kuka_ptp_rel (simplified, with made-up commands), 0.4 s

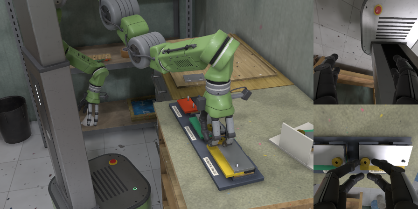R joints 86 31 16 65 121 147 141, 121 -726 925, 0 0 -100, -27 -96 0, 26, tips 18 -21 147, 18 21 147, -18 10 143, -18 -11 144. L joints -6 -23 -7 78 157 86 -111, 59 189 552, -42 0 -91, 0 -100 0, 126, tips 18 74 147, 18 -74 147, -18 -74 147, -18 74 147. Torso joints 744. Base. Camera -379 -1274 1465, 44 74 -50, 84 -53 -5

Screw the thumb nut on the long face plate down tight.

R: PTP_REL {A1 -0.17, A2 1.40, A3 3.24, A4 -7.25, A5 3.94, A6 -5.17, A7 -41.46}
R: GRIP(26.9)
R: SET_thumb({thumb_x 0.0, thumb_y 1.3, thumb_z 0.0})
R: SET_index({index_x 0.0, index_y -1.4, index_z 0.0})
R: SET_middle({middle_x 0.0, middle_y 9.3, middle_z 3.1})
R: SET_ring({ring_x 0.0, ring_y -7.8, ring_z 2.1})
